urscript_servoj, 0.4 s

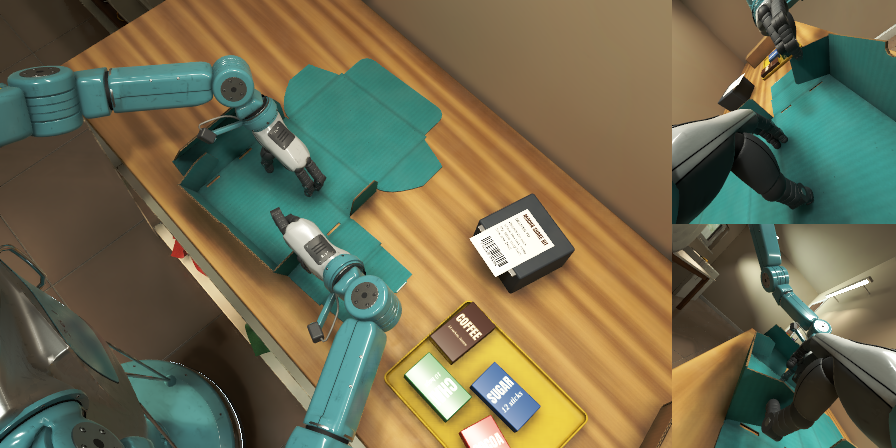R joints 32 29 -31 86 103 -61 -75, 469 -79 849, 8 56 -82, 10 82 57, 36, tips 16 12 111, 15 81 112, 6 44 74. L joints 64 11 -63 53 83 -58 -53, 568 26 797, 0 -2 -100, -21 98 -2, 72, tips 17 0 124, 21 -87 126, 4 -87 125. Torso joints 294. Base. Camera 217 -461 1858, 29 31 -90, 71 -71 -2
servoj([0.5509, 0.5149, -0.5430, 1.5037, 1.8046, -1.0646, -1.3157]) # right
rq_move(160) # right
set_thumb([0.016, 0.012, 0.111]) # right
set_index([0.015, 0.081, 0.112]) # right
set_middle([0.006, 0.044, 0.074]) # right
servoj([1.1193, 0.2003, -1.1057, 0.9177, 1.4439, -1.0057, -0.9180]) # left
rq_move(63) # left
set_thumb([0.017, 0.000, 0.124]) # left
set_index([0.021, -0.087, 0.126]) # left
set_middle([0.004, -0.087, 0.125]) # left
set_torso([0.294])
set_base([0.000, 0.000, 0.0000])

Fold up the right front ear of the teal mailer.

servoj([0.6938, 0.4507, -0.7758, 1.5445, 1.5229, -1.0330, -1.0430]) # right
rq_move(162) # right
set_thumb([0.015, 0.012, 0.111]) # right
set_index([0.016, 0.081, 0.112]) # right
set_middle([0.006, 0.044, 0.075]) # right
servoj([1.0902, 0.1843, -1.0972, 0.8537, 1.4633, -0.9856, -0.9900]) # left
rq_move(102) # left
set_thumb([0.015, -0.006, 0.124]) # left
set_index([0.021, -0.088, 0.125]) # left
set_middle([0.004, -0.088, 0.126]) # left
set_base([0.000, 0.000, -0.0002])
